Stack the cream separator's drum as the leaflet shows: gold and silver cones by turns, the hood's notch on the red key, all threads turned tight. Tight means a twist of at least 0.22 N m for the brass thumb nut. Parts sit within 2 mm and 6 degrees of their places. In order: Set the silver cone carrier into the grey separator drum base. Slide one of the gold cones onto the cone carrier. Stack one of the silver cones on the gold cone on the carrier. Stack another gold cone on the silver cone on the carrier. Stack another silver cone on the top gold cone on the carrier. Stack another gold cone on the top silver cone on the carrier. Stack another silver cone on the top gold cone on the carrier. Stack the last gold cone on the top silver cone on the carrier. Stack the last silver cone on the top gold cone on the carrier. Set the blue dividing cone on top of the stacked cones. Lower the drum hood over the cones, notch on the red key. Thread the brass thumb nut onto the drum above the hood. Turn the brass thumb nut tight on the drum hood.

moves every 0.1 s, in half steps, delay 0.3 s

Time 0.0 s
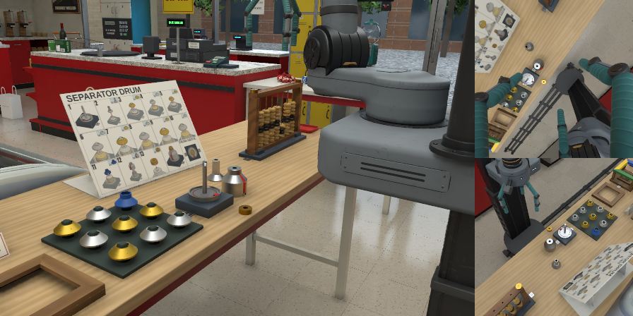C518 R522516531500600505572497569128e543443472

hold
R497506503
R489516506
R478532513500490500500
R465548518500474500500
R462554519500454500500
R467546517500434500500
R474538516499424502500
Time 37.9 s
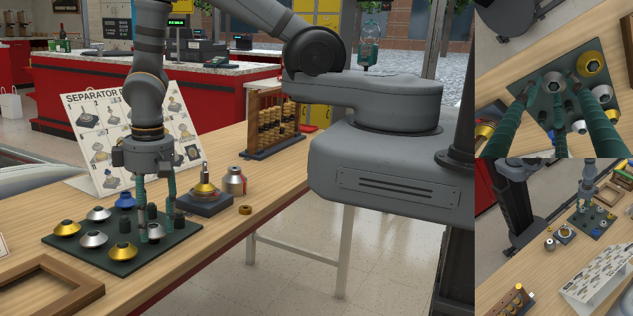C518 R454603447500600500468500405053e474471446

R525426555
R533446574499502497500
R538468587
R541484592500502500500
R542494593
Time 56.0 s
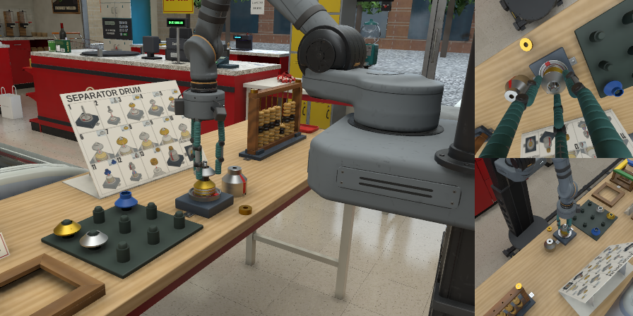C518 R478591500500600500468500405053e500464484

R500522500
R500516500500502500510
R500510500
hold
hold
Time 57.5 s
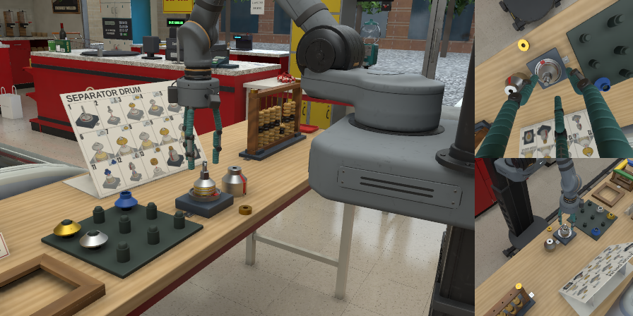C518 R468579494499600500469500405069e501459476

R409500437500484500500
R409500437500484500500
R408500439499484502500
R408502439499486502500
R408502439499486502500
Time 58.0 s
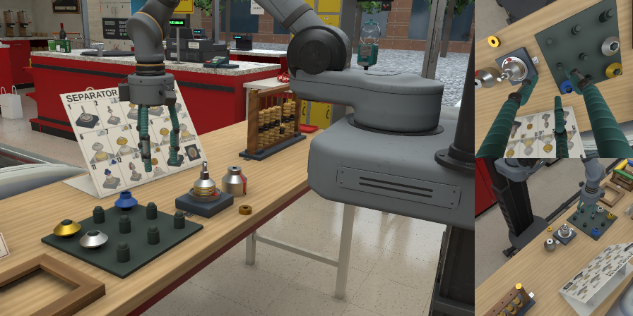C518 R443578476501600500483500401069e485464464

R409508437499484502500
R411516438501486503500
R413532443501490503500
R421548449499492502500
R443562464
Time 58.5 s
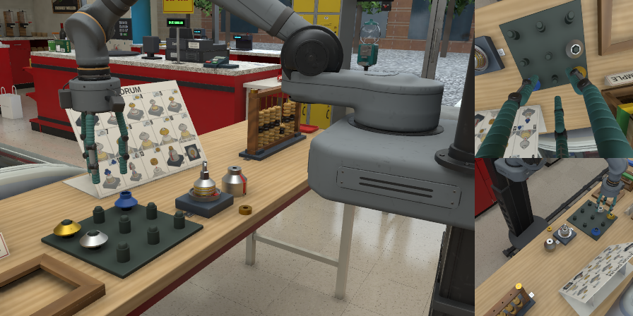C518 R418581459501600500496500400069e470476451

R465566479
R483550493
R493530501
R499514504
hold
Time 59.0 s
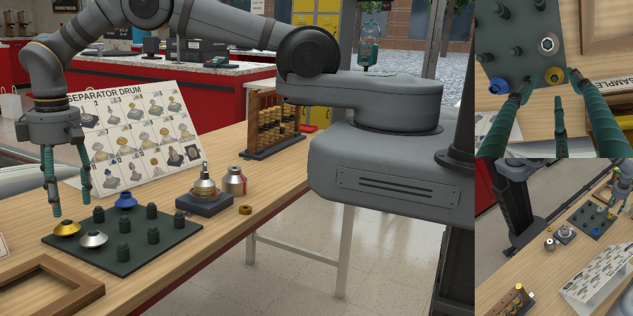C518 R407595452501600500499500400069e459495445

hold
hold
hold
R500508500
R500520500
R499534502
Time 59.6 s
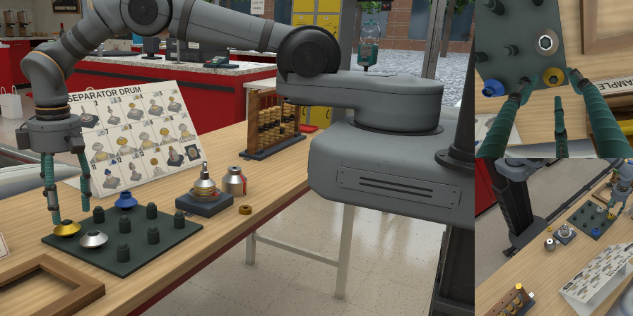C518 R407597452500600500499500400069e459496445

R499542502
R499534502
R499520502501500503478
R500508500
R500502500500500500500
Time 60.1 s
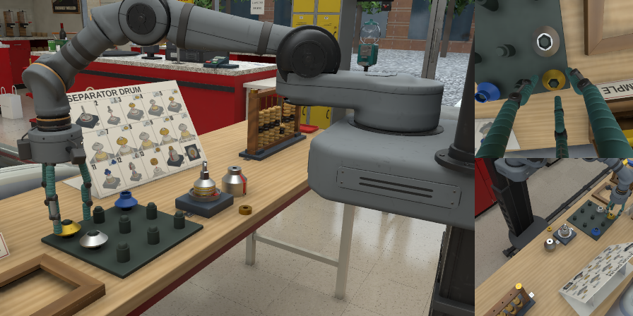C518 R407604452501600500499500400069e458502445

hold
R500502500
hold
hold
hold
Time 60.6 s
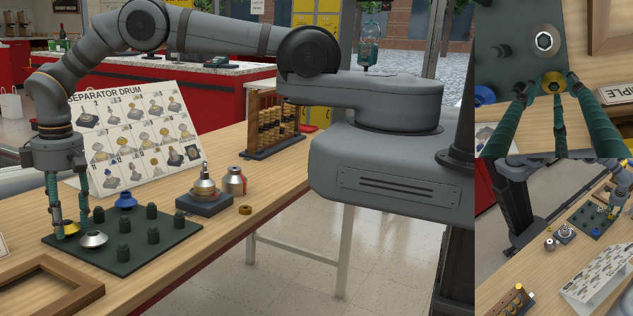C518 R407606452500600500499500400053e457502445

hold
R500490500
R500474500
R502448501
R507428503
R519414512
R534414522501504498500
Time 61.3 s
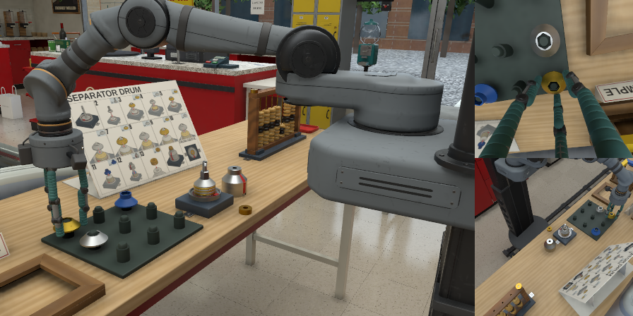C518 R407602452500600500499500400053e459498445

R556428538501508498500
R573448549499512497500
R583470555499516497500
R586486559499516497500
R588496559499516497500
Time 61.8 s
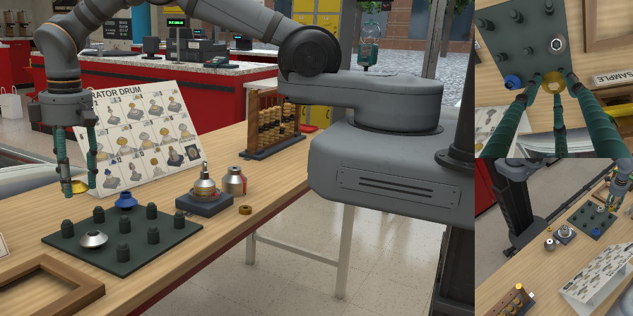C518 R417581459499600501495501400053e469476451

R589500558499516497500
R588500559501516498500
R586500559500516500500
R586500559500514500500
R588500559501514498500
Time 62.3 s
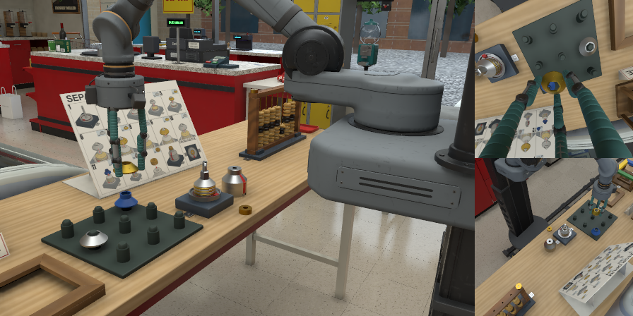C518 R443578476500600500478500402053e484464462

R588500559501512498500
R587502557499508497500
R580508554499504497500
R569520547
R544538529
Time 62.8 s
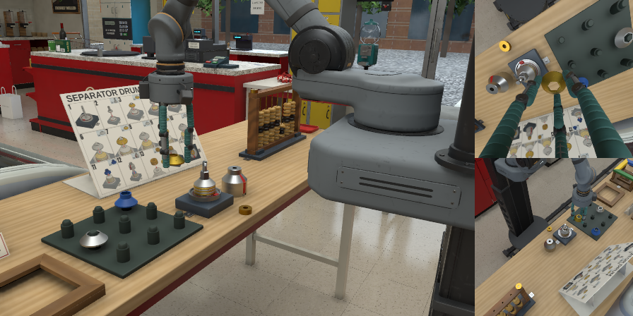C518 R465578491499600500467500405053e499458474

R521552513
R507544505
R502526501
R500510500
hold
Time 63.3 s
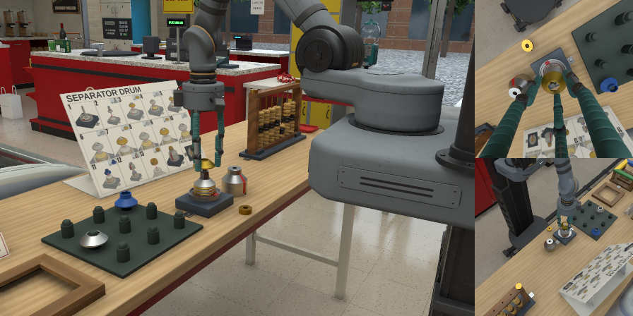C518 R478588500501600499466500406053e500463483

hold
hold
hold
R500506500
R500512500
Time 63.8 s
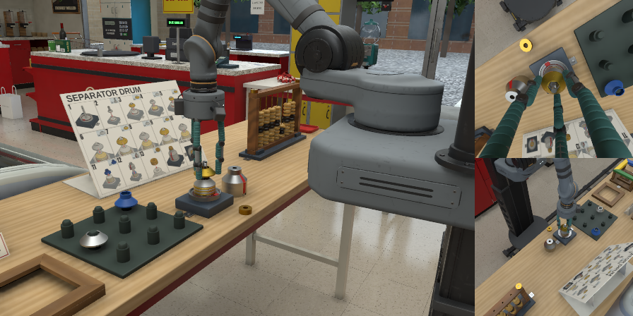C518 R478590500500600500466500406053e499464483

R500518500
R500522500
R500520500
R500514500501500503510
R500508500
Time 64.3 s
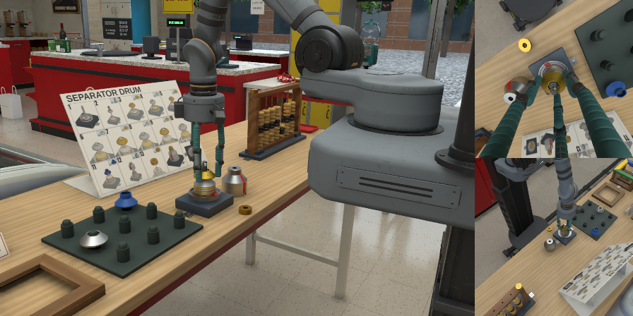C518 R478593500501600500466500406053e497466485

R500502500500500500500
R500500500
hold
hold
hold
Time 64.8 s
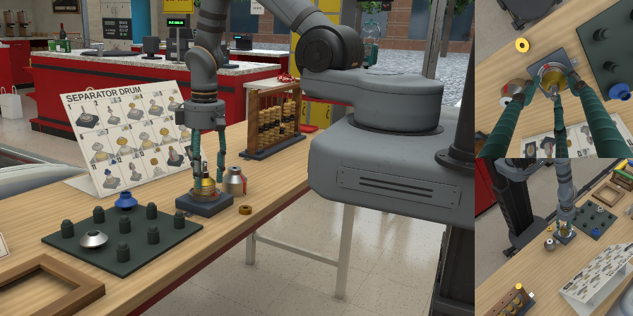C518 R478596500500600500466500406063e497468486

hold
R500488500500500500506
R500474500
R497454497
R491436490
R473436470
R456448450
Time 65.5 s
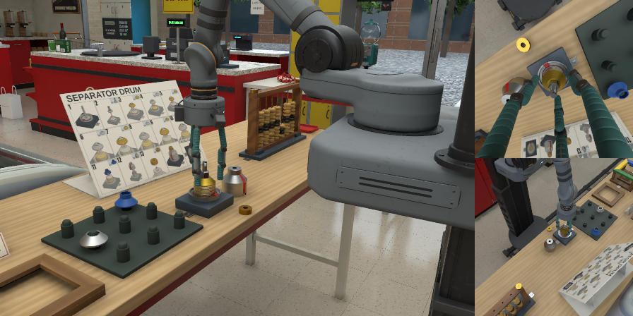C518 R478592500500600500466500406069e500464483

R440470435501502498500
R433490425501504498500e466502450
R430498422500504500500e459510453
R432500423497504501500
R430500422499504502500
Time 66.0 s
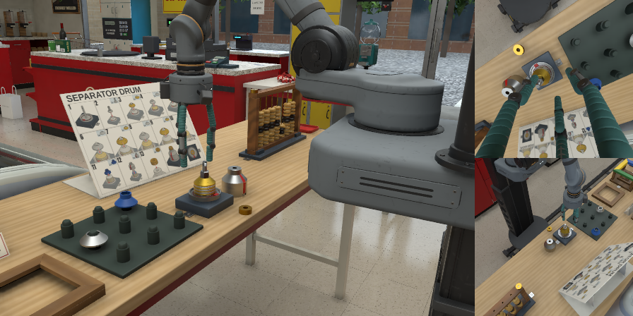C518 R465578485500600501465501406069e497458469

R430502422500504500500
R430502422500504500500
R432504423499504502500
R432508423499504502500
R431518425
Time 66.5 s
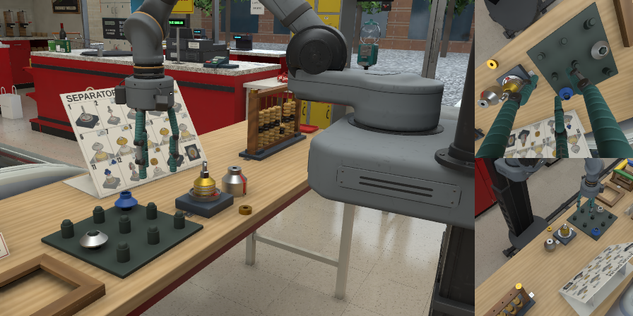C518 R448578466500600501462501408069e485461455

R435536431499502502500
R445552439
R463562459
R479562478
R490546492499500502500
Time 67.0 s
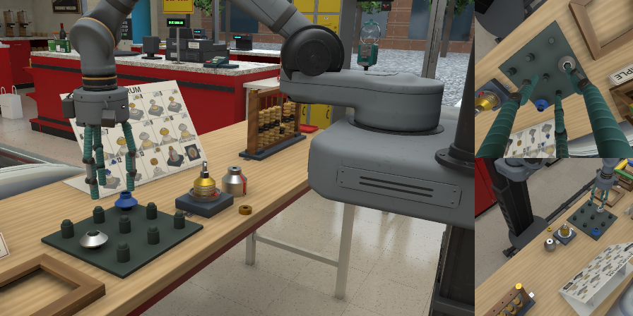C518 R430584446501600500459500409069e471472441

R498526499
R500510500
hold
R500500500
hold
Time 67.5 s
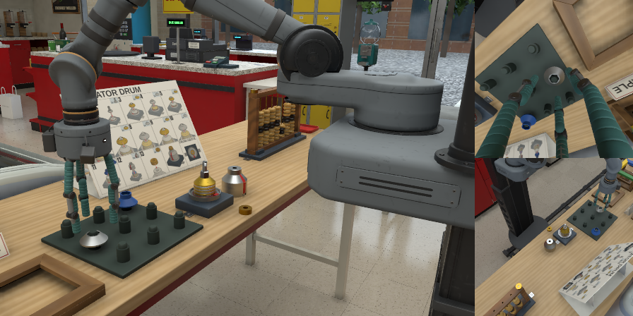C518 R425597441500600500458500409069e465480439

hold
R500510500
R500520500
R498534499500502500500
R498542499
R500534500
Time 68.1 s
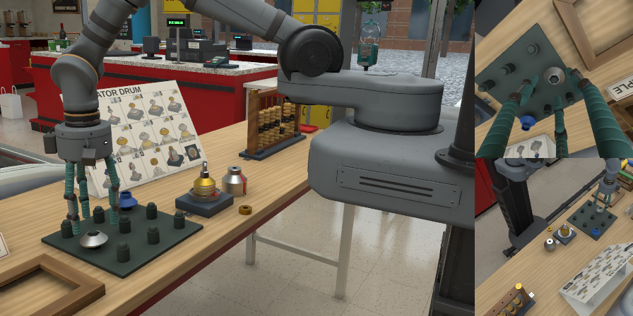C518 R425599441500600500459500409069e465481439

R500518500500500500478
R500508500
R500504500
hold
hold
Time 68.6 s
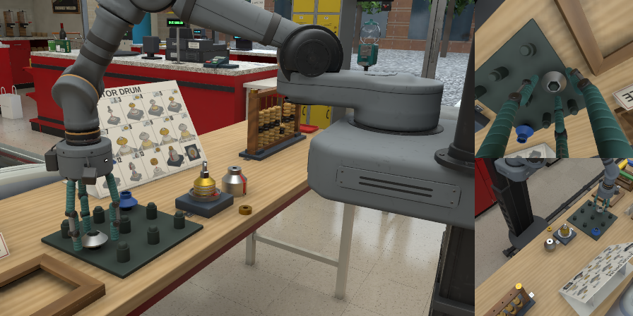C518 R425606441500600500458500409066e462487439

R500500500
hold
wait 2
R500488500
R500472500
R502446501
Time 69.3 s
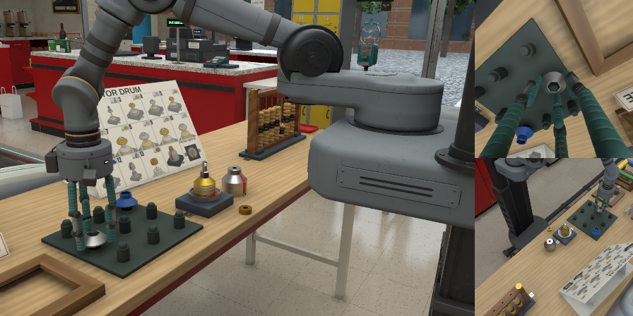C518 R425606441500600500458500409053e462487439

R506422507
R520410521
R533412535
R551430555501498498500
R564454571501496498500
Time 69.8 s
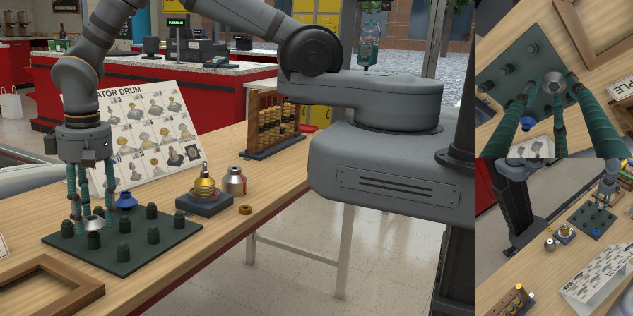C518 R426592442499600500458500409053e469474441

R571476580499494497500
R572490583499496497500
R572498583500496500500
R575500582500496500500
R575500582501496498500
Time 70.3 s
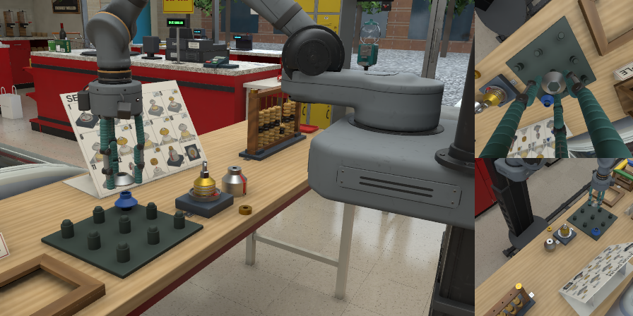C518 R442578459499600500461500408053e484462454

R573500581501496498500
R573500581501496498500
R573502581501496498500
R568508577
R561518568
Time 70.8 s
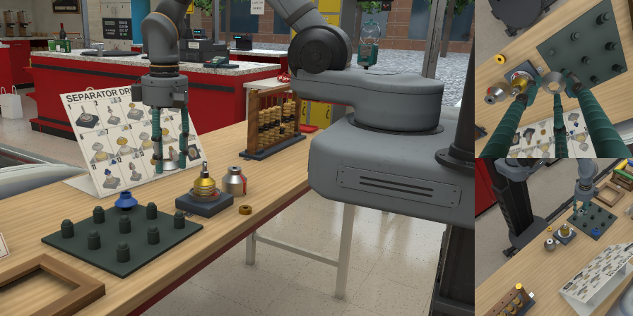C518 R462578482499600500465500406053e497458469

R542536545
R521550523
R505544509
R499528502
R500512500
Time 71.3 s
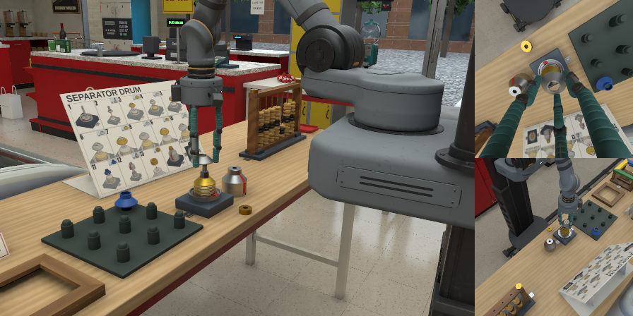C518 R478584499500600500466500406053e502461482

hold
hold
hold
hold
R500506500
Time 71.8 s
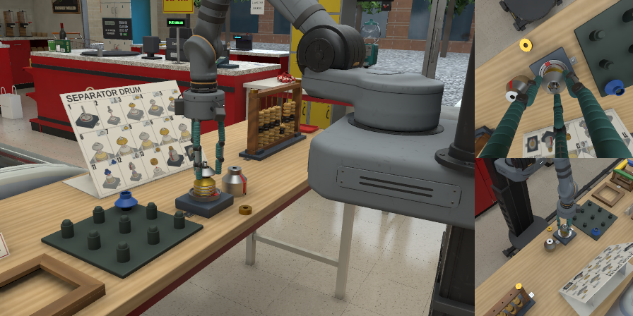C518 R478590500500600500466500406053e500464484

R500512500
R498516499
R498518499
R500516500
R500510500499500502510
R500506500
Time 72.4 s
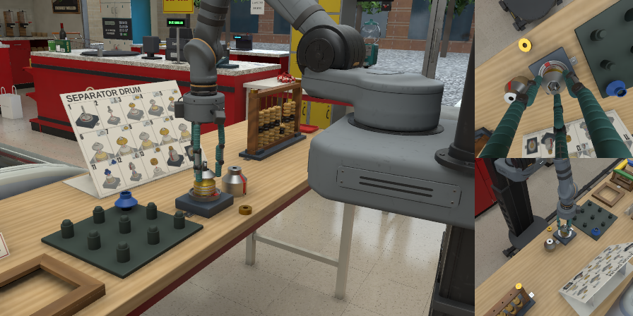C518 R478593500500600500466500406053e498466485

R500504500500500500500
hold
R500500500
hold
hold
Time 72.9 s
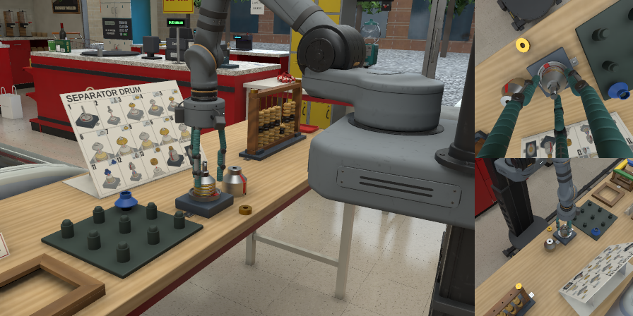C518 R478595500500600500466500406063e497467486

hold
hold
R500488500500500500506
R498472499
R493450497
R479434494
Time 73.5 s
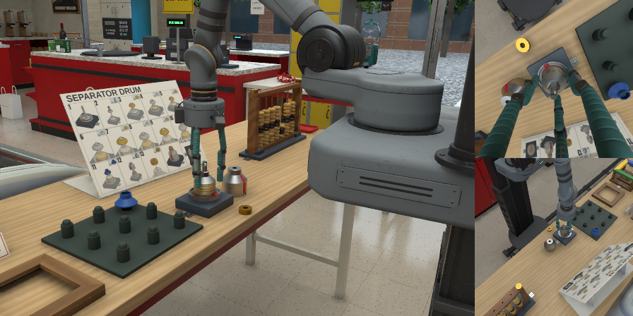C518 R478593500500600500466500406067e498466485

R451438489
R423456482
R402478475
R394496474
R394506474500502500500
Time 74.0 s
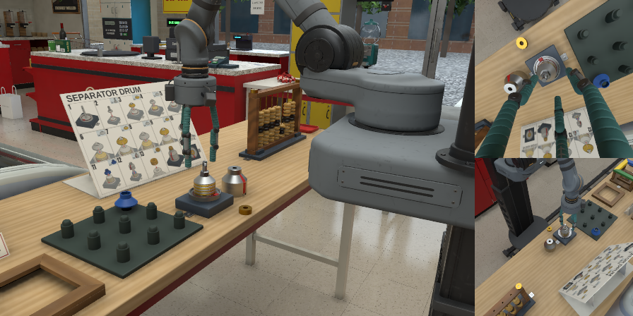C518 R468579497500600500466500406069e499460477

R396512475
R400530475
R409550478
R437564485
R464566492
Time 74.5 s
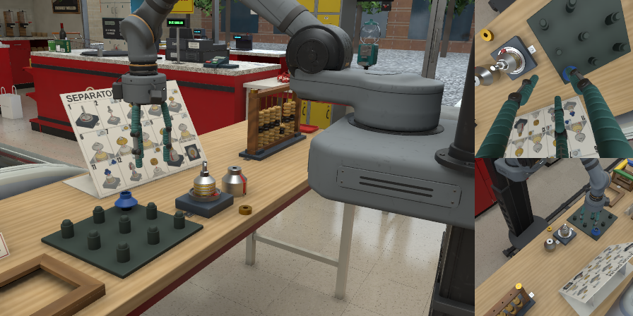C518 R437583489501600500465500406069e481472471

R485550500
R495530502
R500514500
hold
hold
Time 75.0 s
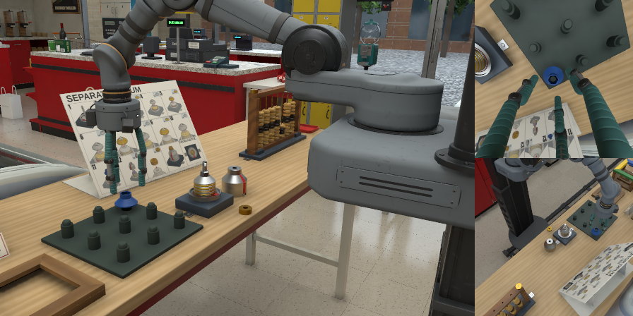C518 R429596488500600500465500406069e472485470

hold
hold
R499510502
R501522503500498500500
R502536501500496500500
R502542501500496500500
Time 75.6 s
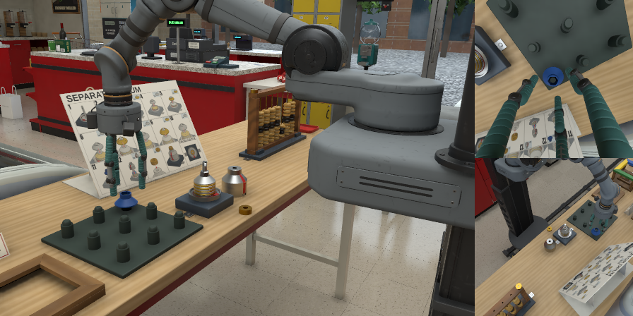C518 R430596488500600500465500406069e472486470

R502536501
R500522500500498500478
R500510500
hold
hold
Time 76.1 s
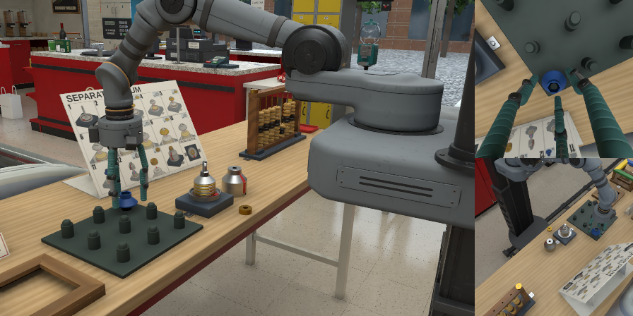C518 R430606488500600500468500405069e470492471

hold
hold
hold
hold
R500490500
